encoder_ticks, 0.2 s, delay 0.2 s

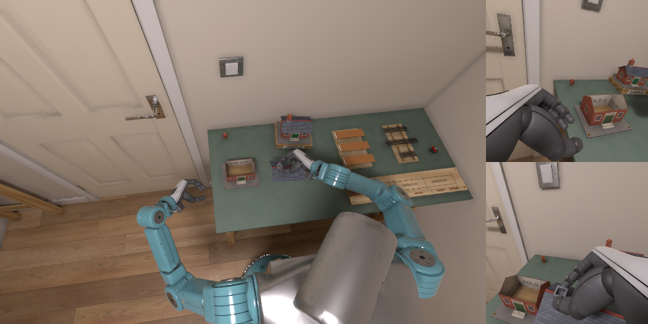R joints 60 29 -53 125 35 -76 92, 491 8 173, 4 68 -73, 100 -7 0, 6, tips 15 31 124, 15 60 126, 7 45 63. L joints 12 32 29 116 75 -90 27, 443 321 122, -1 -74 -67, -99 -6 8, 25, tips 15 -27 124, 21 -67 125, 4 -66 125. Torso joints 262. Base. Camera 130 224 1026, 42 -8 -90, -14 -99 2
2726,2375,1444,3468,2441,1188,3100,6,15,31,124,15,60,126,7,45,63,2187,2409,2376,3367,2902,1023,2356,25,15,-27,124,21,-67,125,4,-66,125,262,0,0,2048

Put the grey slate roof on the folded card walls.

2773,2170,1381,3233,2372,1252,3071,0,17,45,120,17,46,121,7,45,63,2187,2409,2376,3367,2902,1023,2355,25,15,-27,124,21,-67,125,4,-67,125,262,0,0,2048
